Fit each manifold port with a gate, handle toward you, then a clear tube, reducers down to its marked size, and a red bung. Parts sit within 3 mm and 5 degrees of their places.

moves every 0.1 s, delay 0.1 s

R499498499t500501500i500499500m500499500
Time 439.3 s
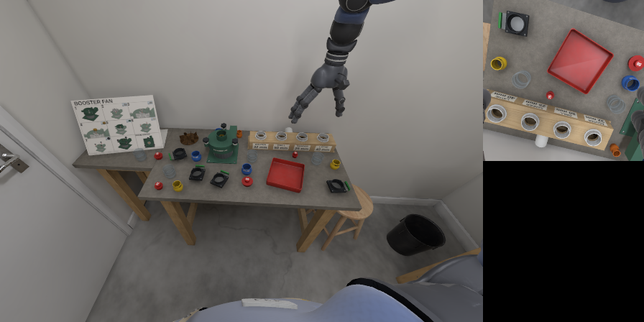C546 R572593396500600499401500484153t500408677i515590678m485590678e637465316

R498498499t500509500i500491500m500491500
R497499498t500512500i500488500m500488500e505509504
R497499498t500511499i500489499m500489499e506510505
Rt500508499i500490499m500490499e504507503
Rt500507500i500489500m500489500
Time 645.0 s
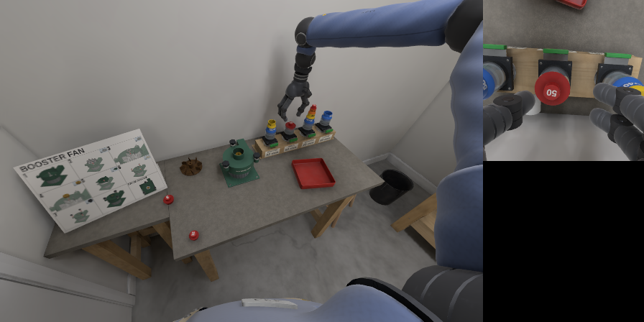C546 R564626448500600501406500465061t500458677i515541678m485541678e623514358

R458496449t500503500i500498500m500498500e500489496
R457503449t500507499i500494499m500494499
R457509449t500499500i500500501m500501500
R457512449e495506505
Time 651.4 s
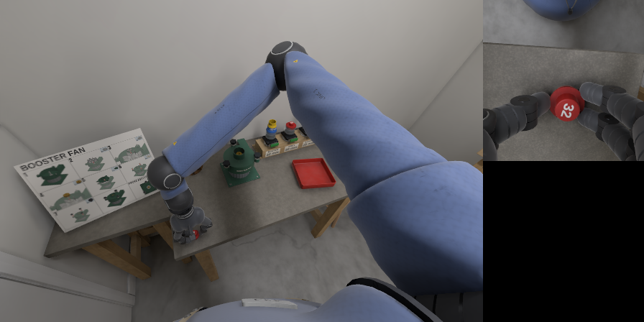C546 R456678318500600500406500465029t500475676i515526677m485526678e531545378

R500487500e504489500
R502478504e509481500
R507471510e519475501
R515467520e534472502
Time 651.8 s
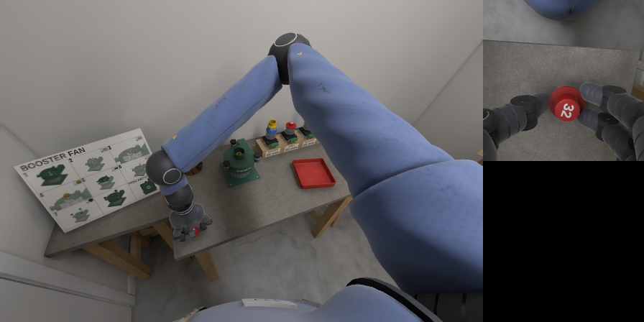C546 R457671320500600500406500465029t500475676i515526677m485526678e533540378

R522465531e548470502
R527467540e555473500
R531470546e560476498
R532474548e561479496
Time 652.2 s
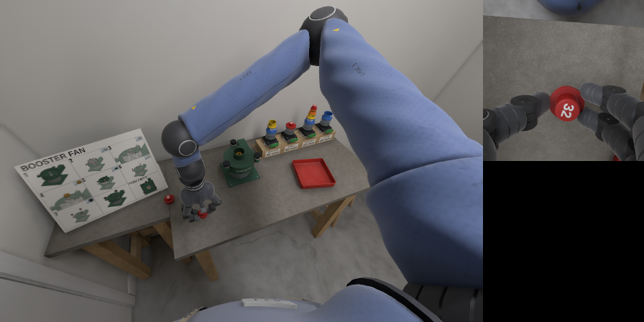C546 R467658334499600500406499465029t500475676i515526677m485526678e550528379

R533476549e558480493
R533478549e554483491
R533479550e550485489
R534480550
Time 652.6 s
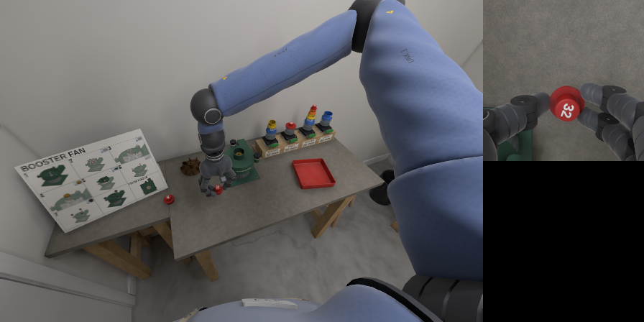C546 R481648355499600499406499465029t500475676i515526677m485526678e575519376

R534480550
R534480550501500499500
R534480550e534489487
R533479550e530488487
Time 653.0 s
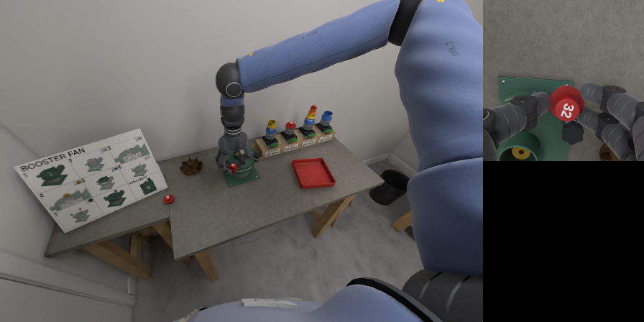C546 R496640376499600499406499465029t500475676i515526677m485526678e594514370

R533479550e527490488
R534479550e523493489
R534480550e520493490
R533480549e515494492
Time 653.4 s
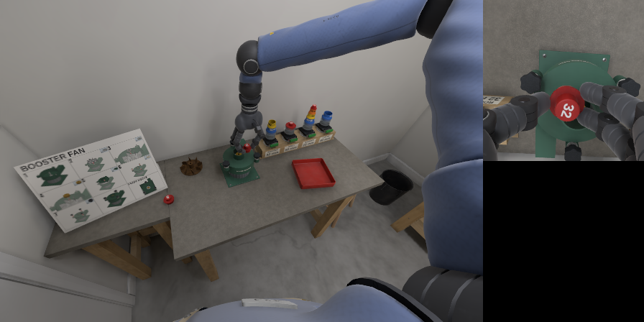C546 R512631401499600499406499465029t500475676i515526677m485526678e608509364

R532480549e512494493
R531482546e507495495
R529483543
R527485540
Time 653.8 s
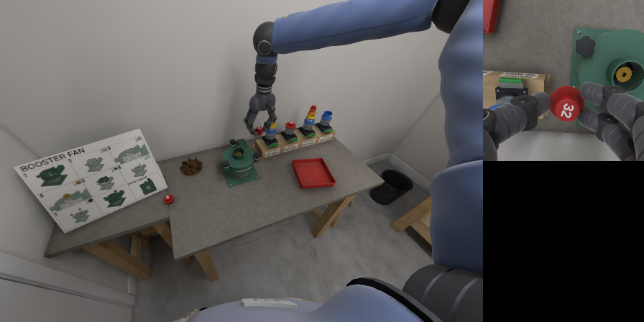C546 R524625419499600499406499465029t500475676i515526677m485526678e611507362

R525488536
R522491533
R520493529
R517497525e494501503
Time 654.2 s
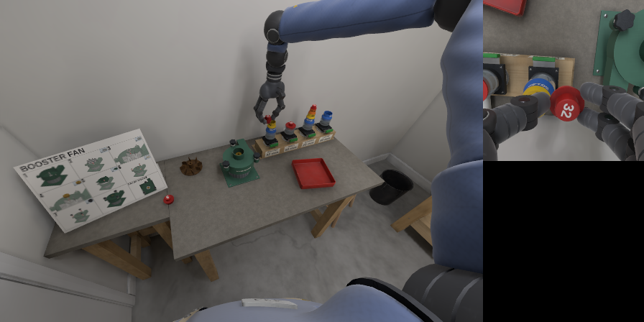C546 R535621434499600499406499465029t500475676i515526677m485526678e611506361

R515501521
R510505516
R506509509
R502508504
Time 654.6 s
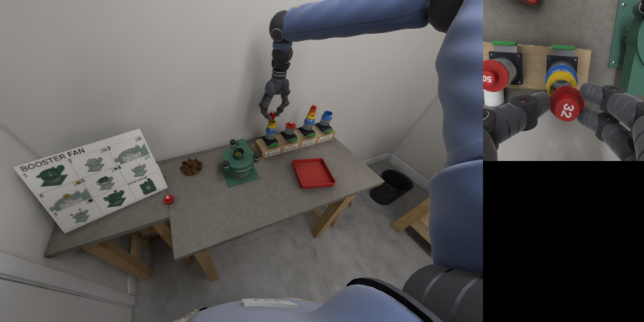C546 R541622443500600499406499465029t500475676i515526677m485526678e609507362

hold
hold
R499498498
hold
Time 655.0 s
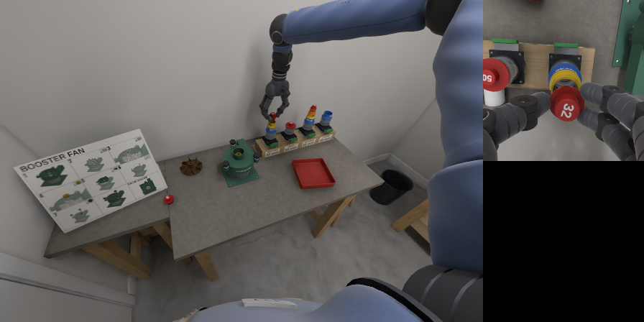C546 R541624444500600500406500465029t500475676i515526677m485526678e609508363

hold
R499499499
R500501498
R501503497500500501500
R500504498499500502500
